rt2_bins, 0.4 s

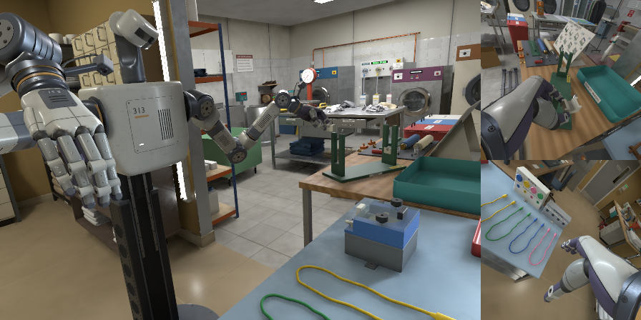R 517 -340 325, 0 0 -100, 100 0 0, 96, tips 15 -12 123, 21 106 124, 4 106 125, -13 107 122, -28 104 102. L 369 663 236, 70 -10 -70, -12 -99 3, 11, tips 15 -27 124, 17 -62 125, 6 -45 62, -10 -42 56, -22 -42 51. Base. Camera 935 -474 444, -67 70 -26, 74 67 -8

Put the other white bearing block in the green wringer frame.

0 128 128 128 128 128 128 0 128 128 128 128 128 128 128 128 128 128 128 128 128 128 128 139 158 130 126 128 78 255 128 128 128 128 128 128 128 128 128 128 127 128 128 128 128 128 128 128
